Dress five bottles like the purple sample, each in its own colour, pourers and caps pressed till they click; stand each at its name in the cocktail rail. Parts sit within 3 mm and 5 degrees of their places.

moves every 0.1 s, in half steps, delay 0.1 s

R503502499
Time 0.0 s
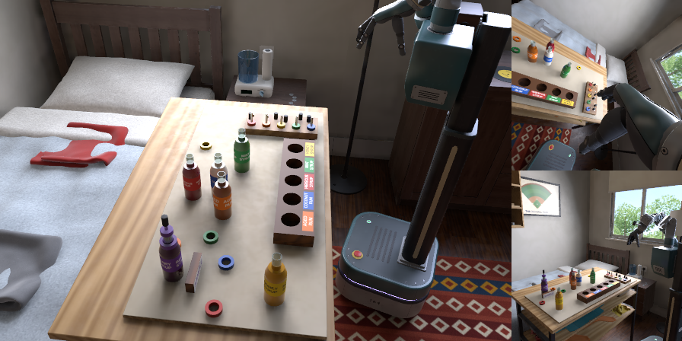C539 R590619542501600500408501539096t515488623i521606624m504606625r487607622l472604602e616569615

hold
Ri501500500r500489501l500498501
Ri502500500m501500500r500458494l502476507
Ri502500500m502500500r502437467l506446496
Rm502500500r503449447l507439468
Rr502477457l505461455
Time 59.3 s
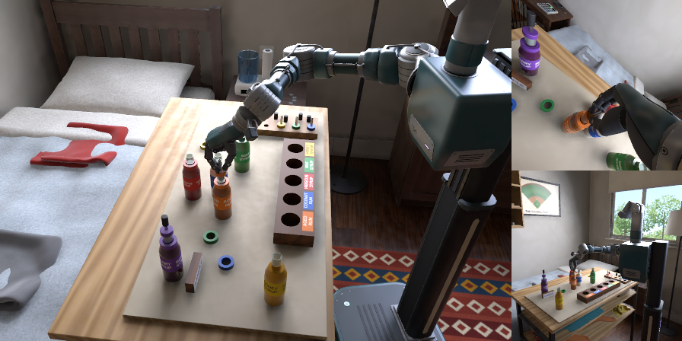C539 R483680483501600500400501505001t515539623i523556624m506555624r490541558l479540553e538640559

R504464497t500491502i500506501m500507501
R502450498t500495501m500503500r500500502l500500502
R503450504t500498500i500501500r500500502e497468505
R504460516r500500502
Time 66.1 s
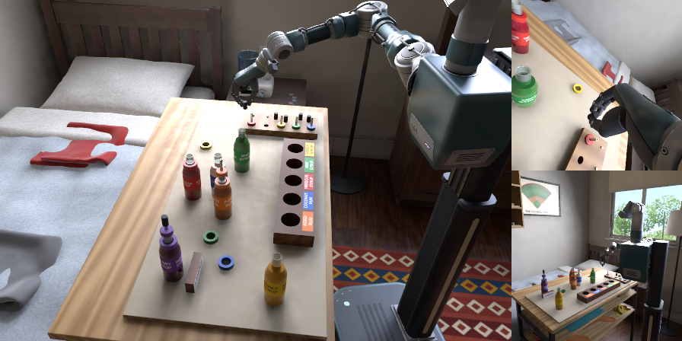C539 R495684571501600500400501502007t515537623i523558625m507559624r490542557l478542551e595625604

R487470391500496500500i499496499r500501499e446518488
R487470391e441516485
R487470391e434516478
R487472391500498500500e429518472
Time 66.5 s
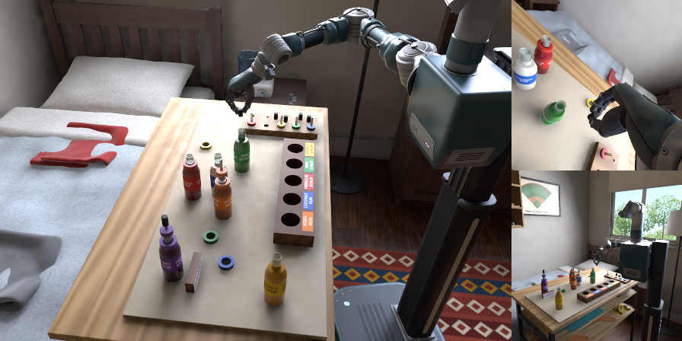C539 R492678549501600500400501501007t515537623i523558625m507559624r490542556l478542551e582629600

R487470391
R488472393500496500500
R487472391
R487472391
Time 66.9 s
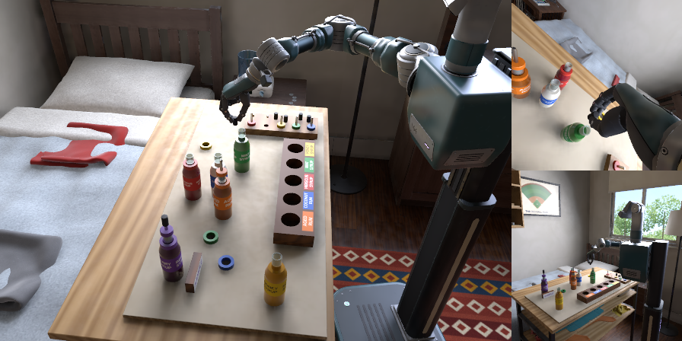C539 R489672527501600500400501499007t515537623i523558625m507559624r490542556l478542551e566632592

R487470391500498500500
R488470393
R488472393500496500500e426492428
R490474392e432486427
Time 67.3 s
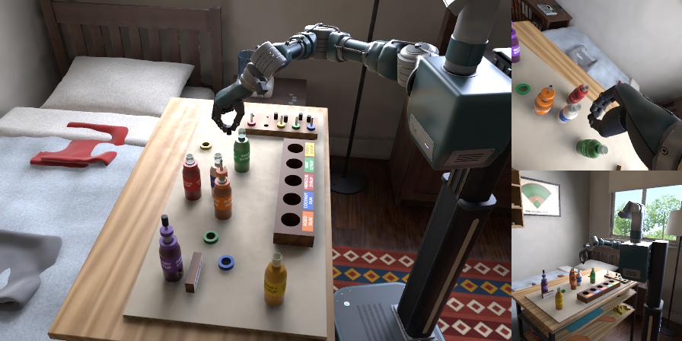C539 R486665502501600500400501497007t515537623i523558625m507559624r490542556l478542551e549633578

R488476397
R490482404500498502500
R493492424
R496500448
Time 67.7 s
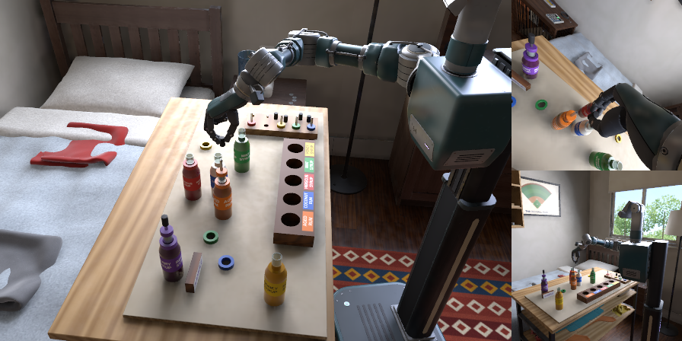C539 R483662486500600501400500496007t515537623i523558625m507559624r490542556l478542551e538632563

R500506474
R503508491
R502508500
hold
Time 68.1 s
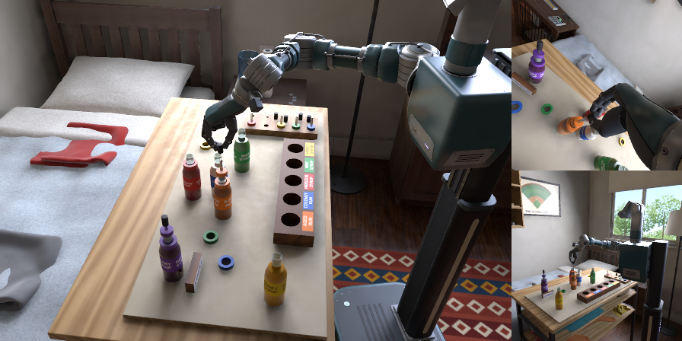C539 R483663483500600500400500496007t515537623i523558625m507559624r490542556l478542551e537633560

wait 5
R504502499
hold
hold
hold
R502506498
R503514495
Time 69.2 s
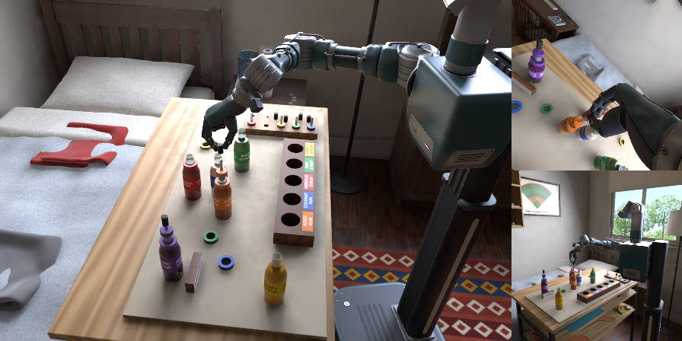C539 R483663483500600500400500496007t515537623i523558625m507559624r490542556l478542551e537633560

R503524495
R504528497
R504526497
R504524497
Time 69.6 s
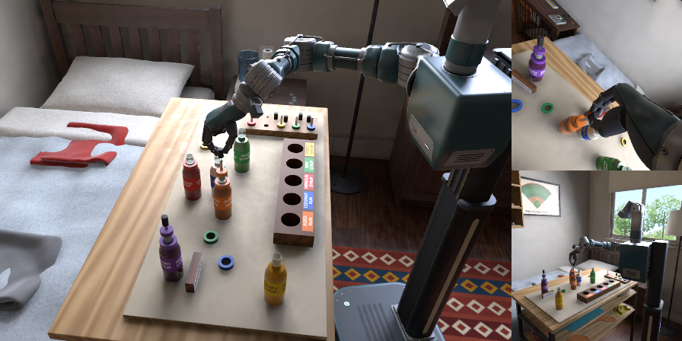C539 R483668482500600500400500496007t515537623i523558625m507559624r490542556l478542551e537636560

R504524497
R504526497
R502520500
R502512500
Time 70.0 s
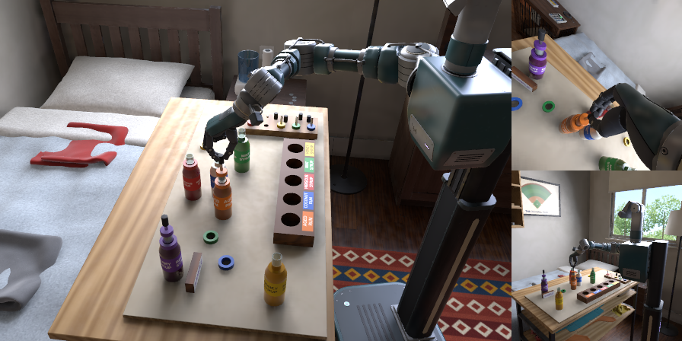C539 R484673482500600500400500496007t515537623i523558625m507559624r490542556l478542551e538638561

hold
R504502497
hold
R504502497500500498500t500508498i500496499m499496499r500501500
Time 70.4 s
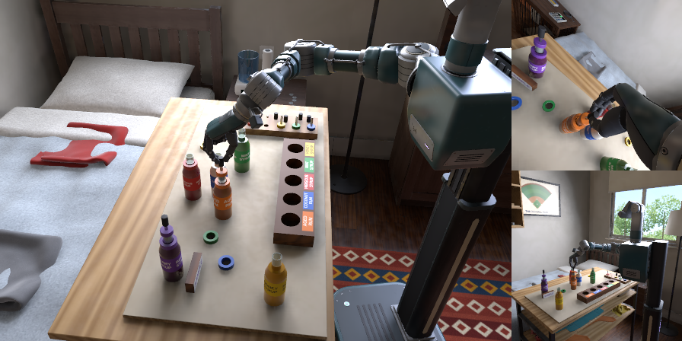C539 R483674482500600500400500496007t515537623i523558625m507559624r490542556l478542551e538638561

hold
hold
R502492498t500506498i499497499
R502484500t500502499i500499499m500499499
